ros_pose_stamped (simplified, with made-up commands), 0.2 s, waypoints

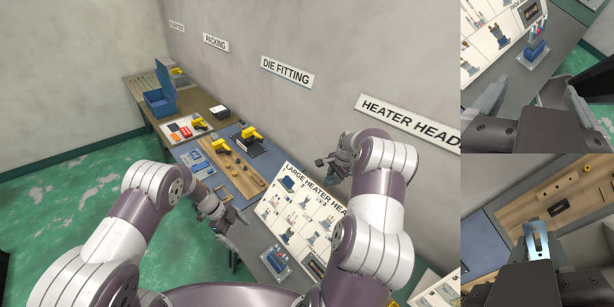R 533 -425 213, 13 -15 -98, -95 -29 -8, 35. L 317 -32 151, -29 -63 -72, -91 42 0, 94. Base. Camera 26 0 828, 73 1 -69, 1 -100 0
right_pose: {position: {x: 0.5334, y: -0.4247, z: 0.2127}, orientation: {x: 0.799, y: -0.594, z: 0.098, w: 0.024}}
right_gripper: {position: 0.0351}
left_pose: {position: {x: 0.3166, y: -0.0323, z: 0.1510}, orientation: {x: 0.501, y: -0.780, z: 0.202, w: 0.316}}
left_gripper: {position: 0.0940}
base: {forward: 0.0000, left: 0.0000, turn_left: 0.000}

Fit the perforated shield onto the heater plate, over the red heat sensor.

right_pose: {position: {x: 0.5028, y: -0.3957, z: 0.3024}, orientation: {x: 0.712, y: -0.691, z: 0.129, w: -0.001}}
right_gripper: {position: 0.0302}
left_pose: {position: {x: 0.3170, y: -0.0323, z: 0.1514}, orientation: {x: 0.501, y: -0.780, z: 0.202, w: 0.315}}
base: {forward: 0.0000, left: 0.0002, turn_left: 0.000}
